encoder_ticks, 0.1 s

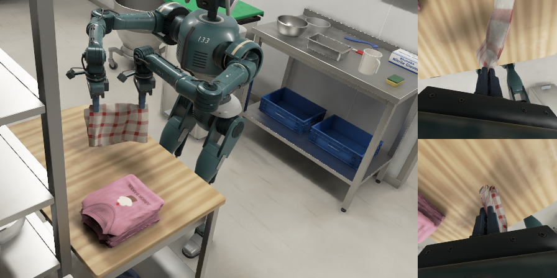R joints 96 14 -95 71 97 -88 -98, 536 -41 1015, 1 1 -100, -42 -91 -1, 3. L joints 89 22 -84 109 91 -95 63, 377 26 1015, -1 0 -100, -41 -91 1, 3. Torso joints 422. Base. Camera 1255 1126 1892, -62 -52 -58, -71 69 14
3143,2204,965,2858,3147,1048,934,3,3061,2294,1089,3288,3089,965,2766,3,422,0,0,2048

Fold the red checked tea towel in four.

3134,2203,975,2851,3135,1042,1008,0,3051,2328,1095,3284,3081,960,2641,1,426,0,0,2048
